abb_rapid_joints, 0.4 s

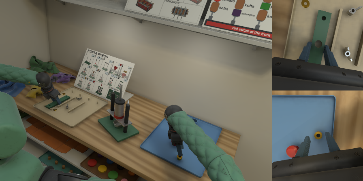R joints 31 110 -26 126 91 -97 -57, 471 -646 68, -5 -34 -94, -99 14 1, 44. L joints 124 43 -124 115 -90 54 48, 771 142 20, 39 -17 -91, -39 -92 0, 36. Torso joints 385. Base. Camera -399 -463 843, 87 7 -48, 14 -98 11
T_ROB_R: MoveAbsJ [31.5,109.9,-26.3,126.0,90.8,-96.5,-56.9], vmax, fine, tool0;
T_ROB_R: g_MoveTo 44.1;
T_ROB_L: MoveAbsJ [124.2,42.6,-123.7,115.0,-90.0,53.6,48.1], vmax, fine, tool0;
T_ROB_L: g_MoveTo 35.7;
Set_torso [384.9];
Set_base [0.0,0.0,0.0];

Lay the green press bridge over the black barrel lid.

T_ROB_R: MoveAbsJ [31.5,110.0,-26.3,126.0,90.8,-96.4,-56.9], vmax, fine, tool0;
T_ROB_L: MoveAbsJ [125.8,42.5,-119.9,114.5,-84.7,55.8,40.7], vmax, fine, tool0;
T_ROB_L: g_MoveTo 27.7;
